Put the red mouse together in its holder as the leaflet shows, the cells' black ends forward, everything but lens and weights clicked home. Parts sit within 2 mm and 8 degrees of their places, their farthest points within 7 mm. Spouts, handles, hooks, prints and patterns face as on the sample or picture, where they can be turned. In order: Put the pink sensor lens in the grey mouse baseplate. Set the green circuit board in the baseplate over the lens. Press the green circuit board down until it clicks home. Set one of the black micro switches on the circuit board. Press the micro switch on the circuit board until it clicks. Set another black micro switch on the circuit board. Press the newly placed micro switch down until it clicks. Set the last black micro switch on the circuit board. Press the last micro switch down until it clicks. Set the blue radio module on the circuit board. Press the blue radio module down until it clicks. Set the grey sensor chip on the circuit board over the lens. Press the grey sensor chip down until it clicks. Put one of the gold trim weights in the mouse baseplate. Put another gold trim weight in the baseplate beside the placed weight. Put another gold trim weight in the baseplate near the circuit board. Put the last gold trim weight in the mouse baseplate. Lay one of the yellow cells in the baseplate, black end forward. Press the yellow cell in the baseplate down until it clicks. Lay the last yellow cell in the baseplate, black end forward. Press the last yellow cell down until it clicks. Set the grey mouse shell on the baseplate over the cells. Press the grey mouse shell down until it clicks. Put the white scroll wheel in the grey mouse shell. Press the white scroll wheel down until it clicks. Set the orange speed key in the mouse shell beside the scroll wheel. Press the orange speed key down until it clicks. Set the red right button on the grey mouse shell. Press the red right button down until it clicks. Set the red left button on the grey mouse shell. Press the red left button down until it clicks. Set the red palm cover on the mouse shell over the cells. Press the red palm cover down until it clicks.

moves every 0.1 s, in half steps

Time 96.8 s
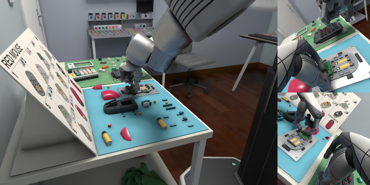C526 R506576472489599488414485451021t515525622i517577624m507547581r489543572e589523559 L494584433505599512547509412001t518462623i519436624m507453577r489456569e524499327

Lm499500502r500500502
Lm500500502
L503494499
L503490499m500500501
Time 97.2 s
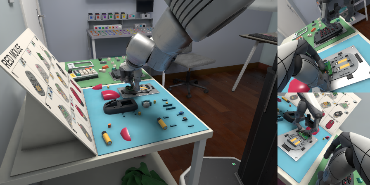C526 R506576472489599488414485451021t515525622i517577624m507547581r489543572e589523559 L494583433505599512547509412002t517463623i518435624m507453580r489456571e524499327

L501488498
L501490498
L501492498
Le493490505
